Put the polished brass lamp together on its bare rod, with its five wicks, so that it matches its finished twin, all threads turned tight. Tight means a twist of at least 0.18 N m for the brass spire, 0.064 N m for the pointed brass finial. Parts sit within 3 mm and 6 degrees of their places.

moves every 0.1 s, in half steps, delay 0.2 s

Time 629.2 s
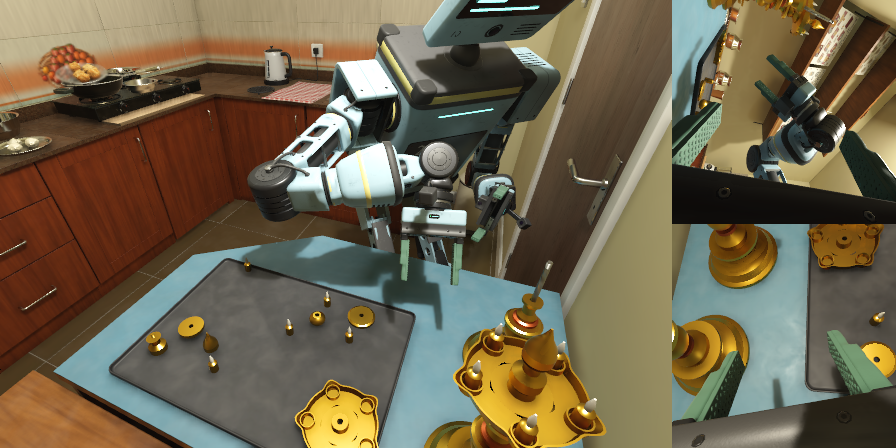C535 R540612363488577437402501519078e471582399 L590615421444479420524403508110e634643539

R416548520500532500500
R419546521500528500500
R426542519501524502500
R443532513502518501500
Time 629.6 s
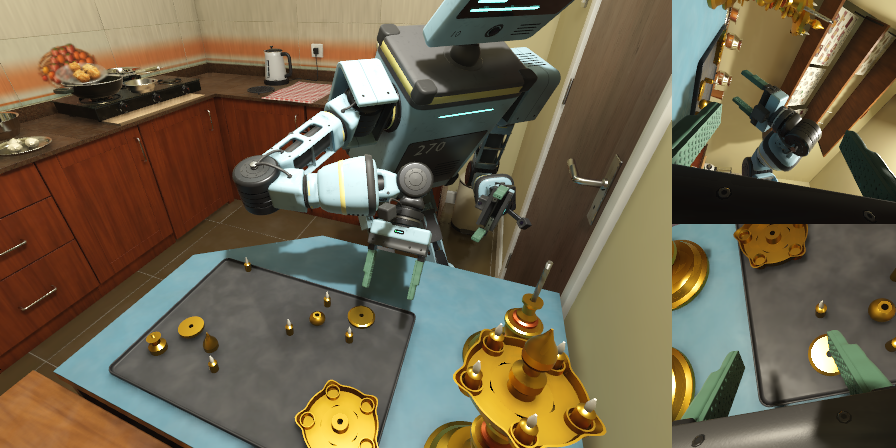C535 R523623367474576441409501541078e462583407 L590615421444479420524403508110e634643539

R463522508502512499500
R483510505500506500500
hold
R500500500
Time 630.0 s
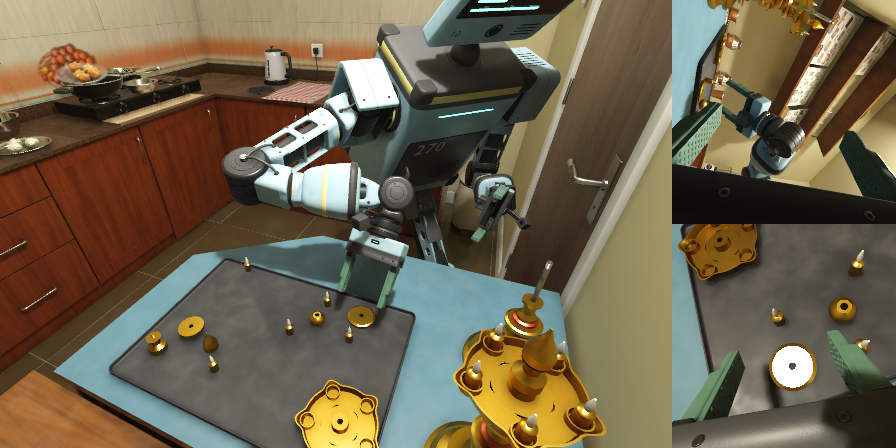C535 R512629369467577445415500552078e454581414 L590615421444479420524403508110e634643539

hold
R500504500
R504518499
R506536500
R504552501
